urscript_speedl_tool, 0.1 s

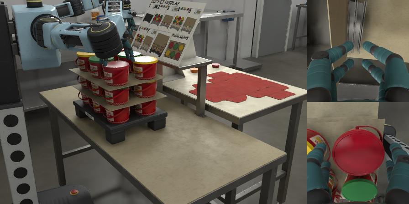R -150 323 1286, 0 100 0, -83 0 -56, 109, tips 19 -62 133, 19 63 133, -19 63 133, -19 -63 133. L -163 325 1962, 0 100 -1, -75 0 -66, 14, tips 19 16 131, 19 -15 131, -19 -15 131, -19 15 131. Base. Camera 675, 0 37 93, 100 1 0

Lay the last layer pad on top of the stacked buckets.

speedl(in_tool([0.225, -0.005, -0.063, 0.00, 0.00, 0.00]), a=5) # right
rq_move(0) # right
set_thumb([0.000, 0.000, 0.000]) # right
set_index([0.000, 0.000, 0.000]) # right
set_middle([0.000, 0.010, -0.003]) # right
set_ring([0.000, 0.000, 0.000]) # right
speedl(in_tool([0.000, 0.000, 0.000, 0.00, 0.00, 0.00]), a=5) # left
rq_move(220) # left
set_thumb([0.000, 0.000, 0.000]) # left
set_index([0.000, 0.000, 0.000]) # left
set_middle([0.000, 0.000, 0.000]) # left
set_ring([0.000, 0.000, 0.000]) # left
set_base([0.000, 0.000, 0.00])
